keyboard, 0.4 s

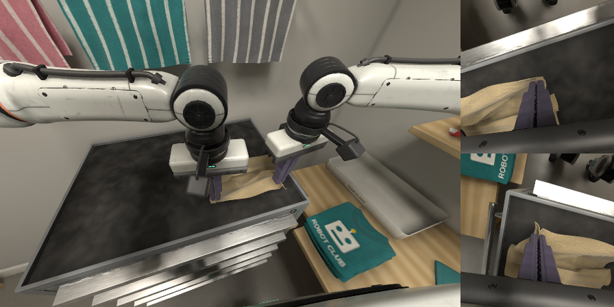R 134 348 252, -2 100 7, -92 0 -38, 2. L -38 344 200, -1 100 8, -99 0 -12, 2. Base. Head -8 45. Camera 1373, 0 71 71, 100 0 0

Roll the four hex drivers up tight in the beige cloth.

R> a5 r50 w23 i4 q1 j2 L> a5 r48 w27 i5 e1
